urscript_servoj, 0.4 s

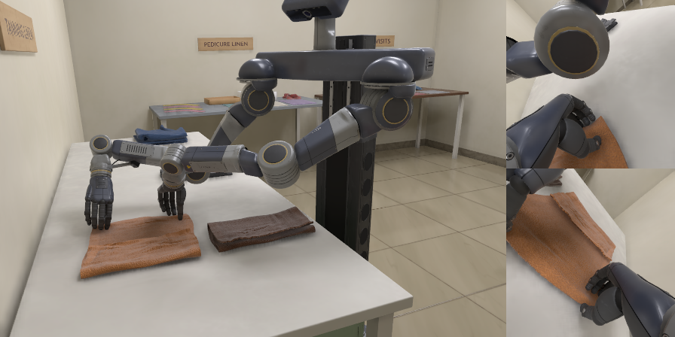R joints 45 47 -5 55 43 -100 -98, 514 -455 817, 14 -7 -99, 47 88 0, 26, tips 15 27 125, 21 67 126, 4 68 125, -12 68 122, -28 69 109. L joints -41 67 -59 32 83 -63 -58, 329 -335 816, 0 0 -100, 47 88 0, 28, tips 15 -25 124, 21 -68 125, 4 -67 125, -12 -68 122, -28 -70 109. Torso joints 540. Base. Camera 1031 611 1301, -72 -64 -28, -66 75 -3
servoj([0.7903, 0.8217, -0.0883, 0.9638, 0.7463, -1.7478, -1.7167]) # right
rq_move(186) # right
set_thumb([0.015, 0.027, 0.125]) # right
set_index([0.021, 0.067, 0.126]) # right
set_middle([0.004, 0.068, 0.125]) # right
set_ring([-0.012, 0.068, 0.122]) # right
set_little([-0.028, 0.069, 0.109]) # right
servoj([-0.7169, 1.1732, -1.0294, 0.5606, 1.4504, -1.1038, -1.0204]) # left
rq_move(181) # left
set_thumb([0.015, -0.025, 0.124]) # left
set_index([0.021, -0.068, 0.125]) # left
set_middle([0.004, -0.067, 0.125]) # left
set_ring([-0.012, -0.068, 0.122]) # left
set_little([-0.028, -0.070, 0.109]) # left
set_torso([0.540])
set_base([0.000, 0.000, 0.0000])

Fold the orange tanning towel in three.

servoj([0.7776, 0.8159, -0.0919, 0.9644, 0.7400, -1.7364, -1.7080]) # right
rq_move(228) # right
set_thumb([0.015, 0.035, 0.125]) # right
set_index([0.021, 0.058, 0.126]) # right
set_middle([0.004, 0.058, 0.126]) # right
set_ring([-0.012, 0.059, 0.122]) # right
set_little([-0.027, 0.061, 0.109]) # right
servoj([-0.6968, 1.1598, -1.0281, 0.5774, 1.4489, -1.1071, -1.0279]) # left
rq_move(215) # left
set_thumb([0.015, -0.031, 0.124]) # left
set_index([0.021, -0.062, 0.125]) # left
set_middle([0.004, -0.059, 0.125]) # left
set_ring([-0.012, -0.059, 0.122]) # left
set_little([-0.028, -0.061, 0.109]) # left
set_base([0.000, 0.000, -0.0002])
